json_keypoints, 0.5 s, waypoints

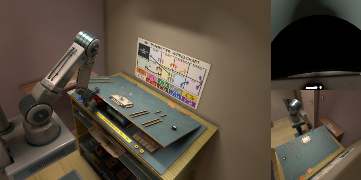R 436 148 852, 34 1 -94, 2 -100 0, 32. Base. Camera -61 -739 1700, 59 58 -56, 73 -68 7
{"arm": {"points": [395.4, 147.6, 965.2, 435.4, 174.2, 852.2, 436.7, 122.4, 852.4]}, "base": [0.0, 0.0, 0.000]}

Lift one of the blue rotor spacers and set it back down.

{"arm": {"points": [371.6, 147.2, 1137.5, 410.7, 172.6, 1024.3, 411.9, 123.8, 1024.3]}}
